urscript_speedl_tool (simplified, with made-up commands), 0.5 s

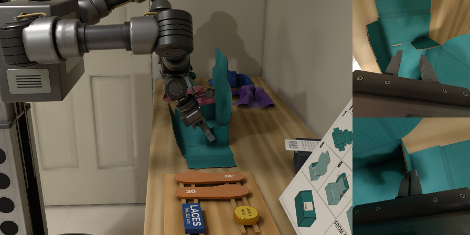R 107 504 1207, 56 83 2, 4 0 -100, 2. L 32 428 1452, 39 92 -8, 90 -39 -20, 39. Base. Camera 538, 0 34 94, 100 1 0

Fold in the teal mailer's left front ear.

right: speedl(in_tool([0.000, 0.000, 0.000, 0.00, 0.00, 0.00]), a=5)
right: rq_move(255)
left: speedl(in_tool([0.029, -0.121, -0.021, 0.02, 0.13, 0.31]), a=5)
left: rq_move(153)
set_base([0.000, 0.000, 0.000])
